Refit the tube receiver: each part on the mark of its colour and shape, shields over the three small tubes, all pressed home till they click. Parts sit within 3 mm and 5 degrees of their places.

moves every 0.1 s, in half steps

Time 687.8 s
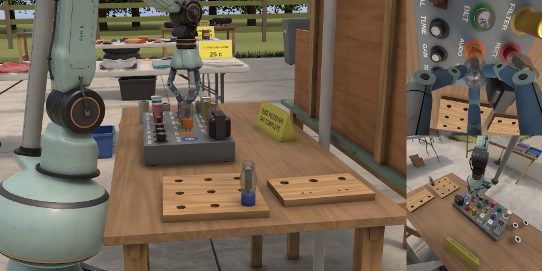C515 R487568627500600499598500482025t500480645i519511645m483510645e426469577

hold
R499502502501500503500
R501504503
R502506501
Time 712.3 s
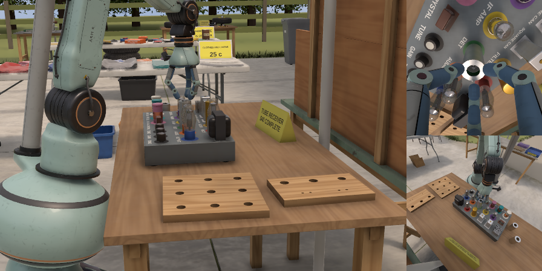C515 R485568645501600500596499528029t500477647i519511647m481511647e433471584

R498498499t500512500i489494500m511494500
R500498500501500503500t500511500i495497500m505497500
Rt500505500i495497500m505497499
R500500500500500500500i497499499m503498499
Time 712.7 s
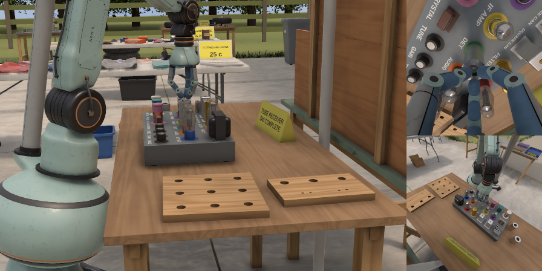C515 R485568645500600500596500528010t500488647i511506647m489506647e433471584

Rt500503498i492496497m508495497
Rt500501500i499499500m501500500
R500502500t500505498i494497497m505497497
Rt500509496i490494494m510495494
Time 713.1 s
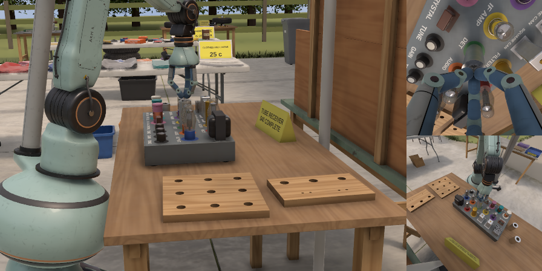C515 R485568645500600500596500528001t500491645i507504645m493504645e433471584

R500504500t500500501i501501501m498501501
R500504500i503502502
R500506500
R500508500m499501501
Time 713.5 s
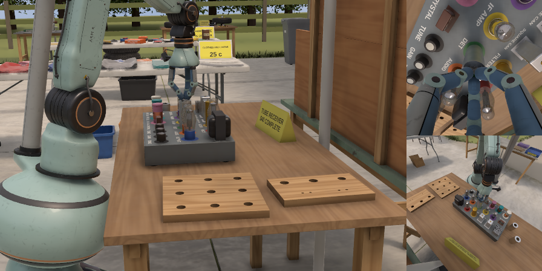C515 R485569645500600500596500528005t500490647i509505647m491505646e433471584

R500512500
R500514500
R500518500
R502522501
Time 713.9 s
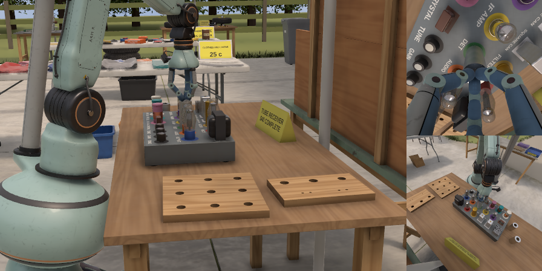C515 R484570645500600500596500528003t500492645i508506646m492506647e434471585

R502528501t500497502
R504532501
R504536501t500496503i502500501
Rt500495504i503500501m498499500
R506536502
Rt500497502i498498499m502497498
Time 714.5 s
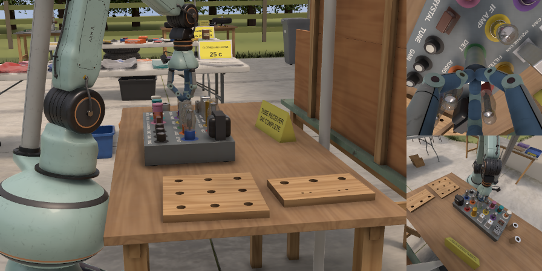C515 R484571645500600500596500528001t500493644i507505646m492506646e434471585

Rt500502500i493495496m508494496
R506532502t500503499i491493494m510493494
R506512502t500499501i497497497m504497497
R507490504t500490503i507503500m493503500
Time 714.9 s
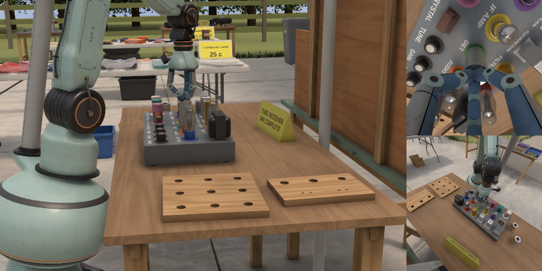C515 R484570645499600500596501528000t500492644i507503645m494504645e434471585

R502476513t500484504i514508502m486508502
R492472525t500491502i509506502m491505502
R484478551t500485501i516509502m484509502
R478490577t500484500i515509500m484509500
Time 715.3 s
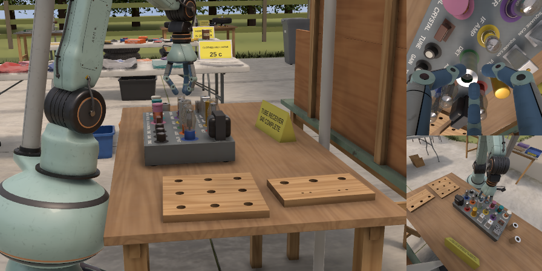C515 R482566653500600500596500528032t500475646i520512647m480512647e435472586

R473500590i513508500
R471504598m492505500
R471506598
R471508598
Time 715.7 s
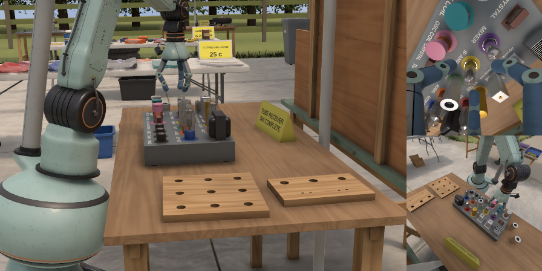C515 R476566674500600499596500528056t500464646i531518646m469518647e440476598

R472510596
R470510595
R470512595
R471514598
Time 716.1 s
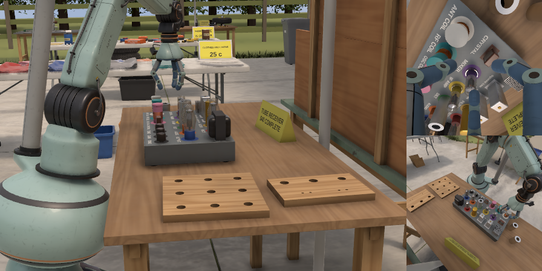C515 R470569696500600499596500528056t500464646i531518646m469518647e443483614

R472520594
R473526592
R475536584
R479546573
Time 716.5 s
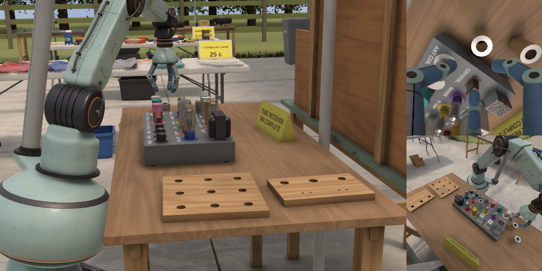C515 R464575715500600499596500528056t500464646i531518646m469518647e443494631

R485546548
R492540525
R498522508
hold
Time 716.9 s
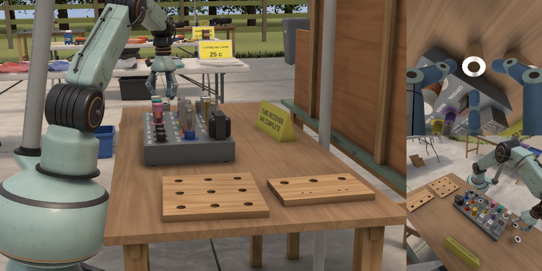C515 R462582720500600500596500528056t500464646i531518646m469518647e443500637

R501502498
hold
R502502501
R499512502
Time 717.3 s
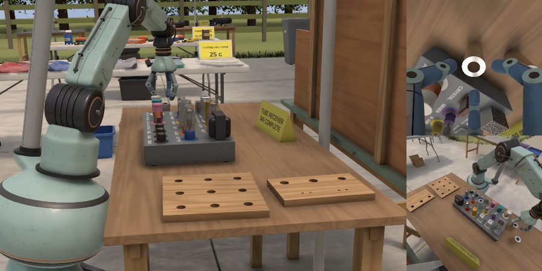C515 R463583720500600500596500528056t500464646i531518646m469518647e443500637

R497524501t500505500i496497500m504497500
R500530500
R500530500m505497500
R500530500t500501500i499499500m502499500
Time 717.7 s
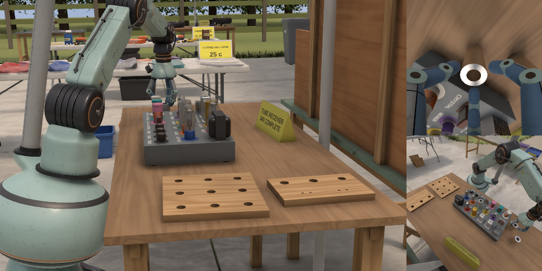C515 R462589720500600500596500528046t500469646i527516646m473515647e443501638

R500526500t500504499i494497498m506497498
R500516500t500502500i498499500m501499500
Rt500504499i495497499m506497498
Rt500499501i502501501m499501501
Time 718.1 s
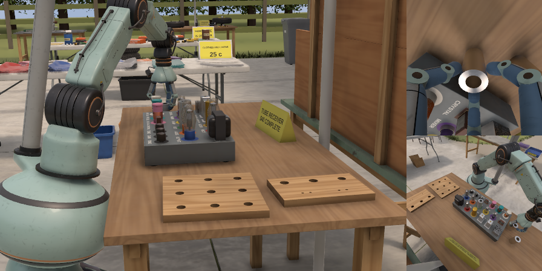C515 R462592720500600500596500528039t500472646i524514646m477513646e444502639

Rt500504499i496497499m505497499
Rt500508497i490494496m510494496
Rt500513495i484491493m516491493
hold
Ri486492494
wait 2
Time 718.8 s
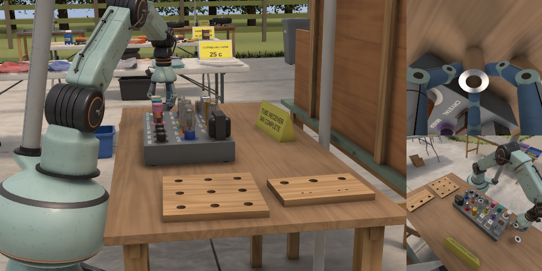C515 R462592720500600500596500528034t500474645i522512645m479512645e443502639

R500482500
R501462498
R502436494
R504416487
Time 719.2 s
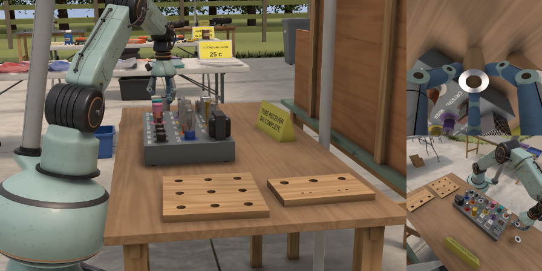C515 R462584719500600500596500528034t500474645i522512645m479512645e443500637

R510406474
R515406461
R521416446
R526426433
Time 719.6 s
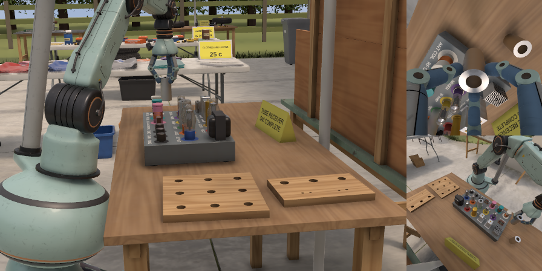C515 R466564711500600501596500528034t500474645i522512645m479512645e442491627

R529442421498500499500
R532452412
R534464408
R534472406
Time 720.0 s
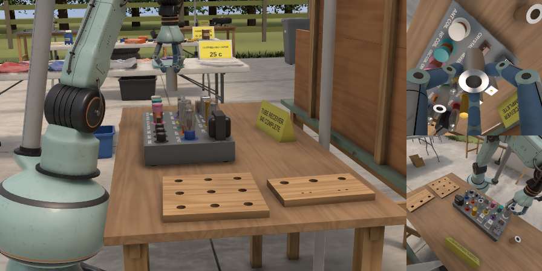C515 R472553692500600500596500528034t500474645i522512645m479512645e442481611

R534480406
R535484404
R534490408
R530498417
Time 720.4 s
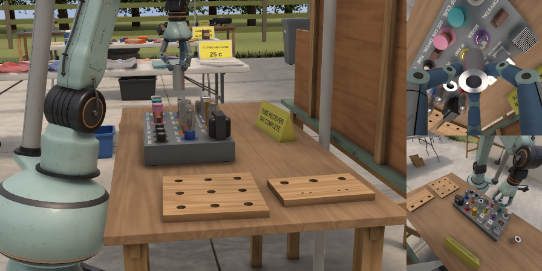C515 R480550672500600501596500528034t500474645i522512645m479512645e439475596

R523512442
R513520466
R506516487
hold
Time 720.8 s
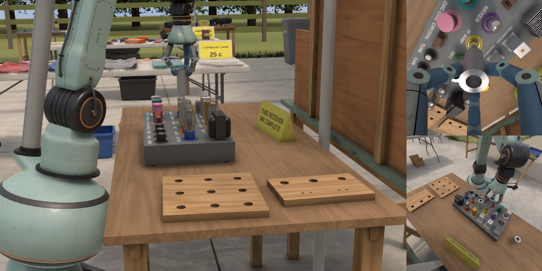C515 R483553663500600500596500528034t500474645i522512645m479512645e437473591

hold
hold
R498514499
R497530501501500503500
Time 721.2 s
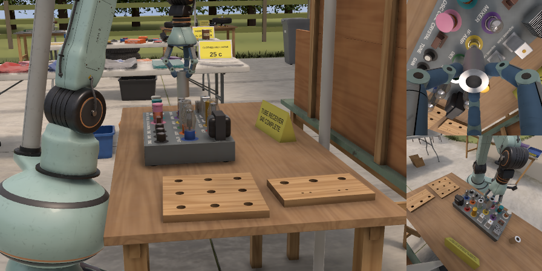C515 R483555663500600500596500528034t500474645i522512645m479512645e437473591

R499542502
R500550500
R500554500
R500552500
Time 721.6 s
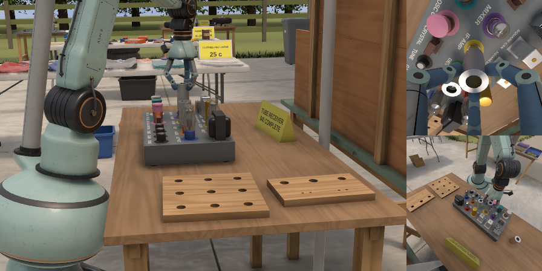C515 R483566663499600500596501528034t500474645i522512645m479512645e439474593

R500548500
R500542500
R500528500
R500518500
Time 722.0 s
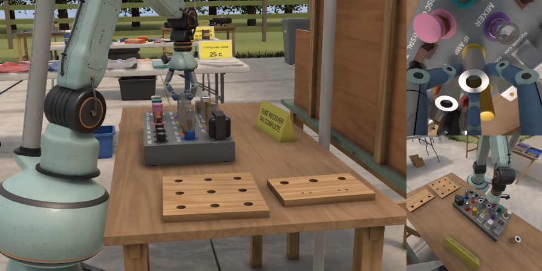C515 R483573663499600500596501528034t500474645i522512645m479512645e441475596

R500516500
R500514500
hold
R500504500
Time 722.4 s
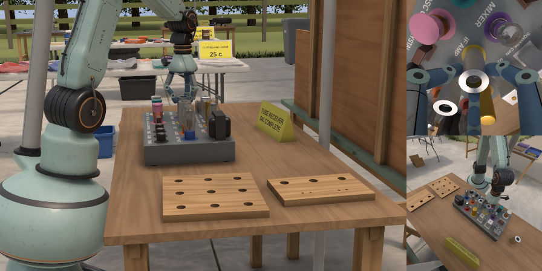C515 R483575663499600500596500528034t500474645i522512645m479512645e441475596

Ri487491494m513492494
hold
Rt500508498i490493496m510494496
R500500500t500503499i496498499m503498499
R500498500t500499500i501501500m499501500
R500498500t500497500i502502500m497502500
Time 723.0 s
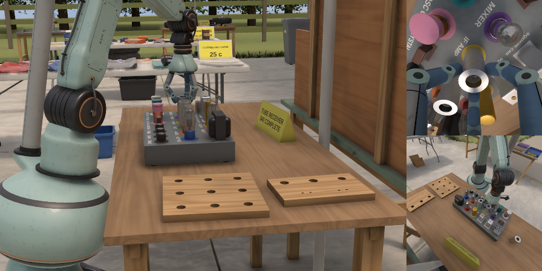C515 R483575663499600500596501528036t500473646i523512646m478512645e441475596

R500496500t500495500i504503500m496503500
R500488500t500494500i506504500m493504500
R500478500i505503501m494504501
R500472500t500498501
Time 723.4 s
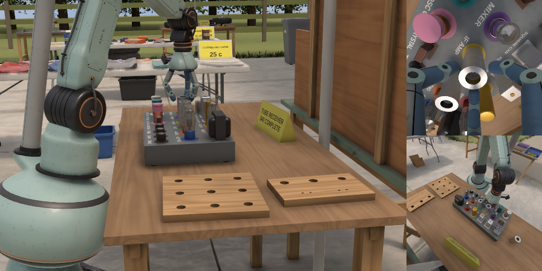C515 R483573663499600500596500528049t500466646i528516646m472516645e441475595

R500472500t500504501i496498501m504498501
R499480502t500510501i490495501m509495501
R497490501t500512500i490494500m510494500
Rt500512500i489494500m510494500
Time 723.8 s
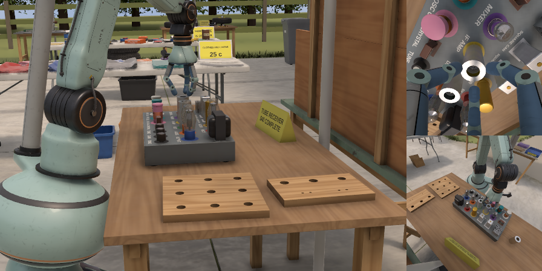C515 R483568663499600500596501528035t500474647i522513647m478513647e440475594

R500498500t500513500i489493500m511494500
R500498500t500512500i490494500m510494500
R500498500t500504499i495497498m505497498
Rt500504499i496498499m504498499
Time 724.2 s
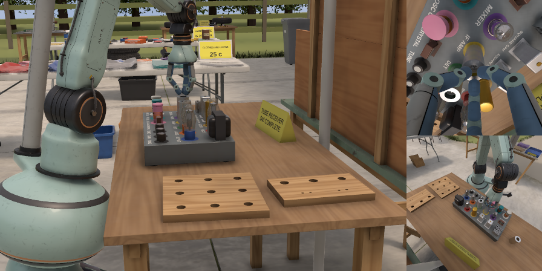C515 R482568663499600500596501528010t500488647i511506647m489507647e440474594

Rt500504498i494497497m505497497
Rt500509496i489494494m510494495
Rt500501500i499499500m501500500
R500502500t500503499i496497498m504497498
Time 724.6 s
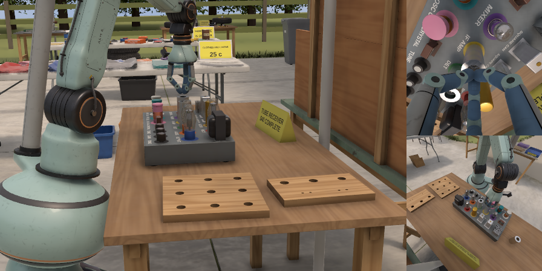C515 R482568663499600500596500528000t500492645i506504644m493504644e440474594

Rt500498501i502501501m498501501
R500502500t500502499i496498498m503498498
R500504500t500499501i501500501m499501501
R500504500t500504498i494497497m505497497
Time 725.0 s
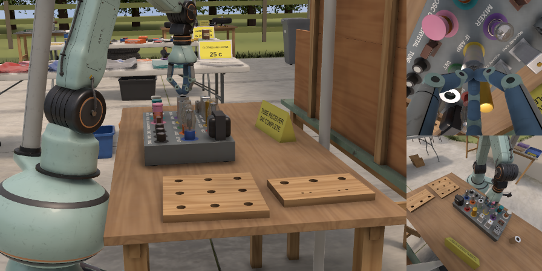C515 R482568663499600500596501528001t500491645i507504645m492504645e440475594

R500504500t500504498
R500508500t500499501i502502501m499501502
R500512500i503502502
R500514500t500498501
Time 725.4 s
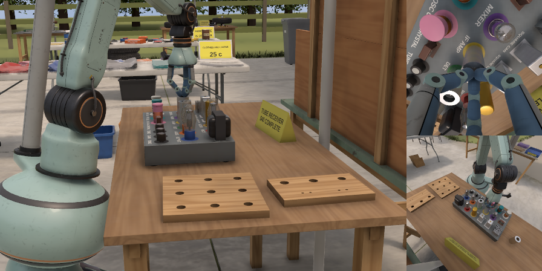C515 R483570663499600500596500528002t500491646i507505646m492504646e440475595

R500516500m499501501
R498520499
R498524499t500496502i503502502m497502502
R500528500i504502502m496503502
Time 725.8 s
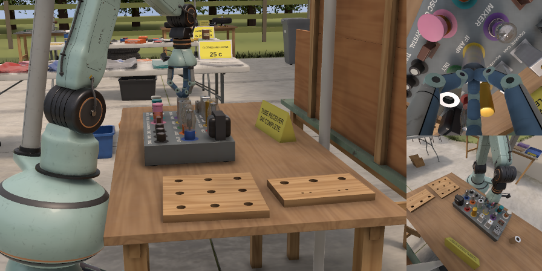C515 R483571663500600501596500528000t500492645i506503645m493503645e440475595

R499532502497500501500t500495503i505503503m496504503
R499534502m495504503
Rt500496503i504503503m496504503
Rt500501499i497499499m503500499
Rt500506497i492496496m508496496
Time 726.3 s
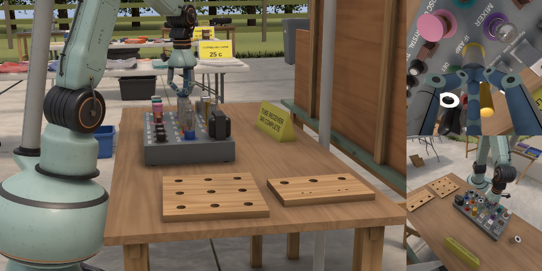C515 R483571663500600501596500528000t500493644i506503644m494503643e440475595

R499530502t500507496i490495494m510495494
R497510501t500501499i496499498m504499498
R499492504t500491502i507505502m494505502
R499476510t500484502i514509503m486509503
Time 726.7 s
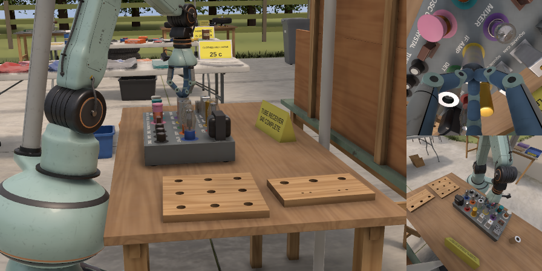C515 R483570664500600500596500528005t500488645i508505644m492505644e440475595

R499470523500498500500t500490502i510506503m491506503
R499480550t500484501i516509502m484509502
R500494578500498500500t500484501i516509501m484509501
R498506598503496499500
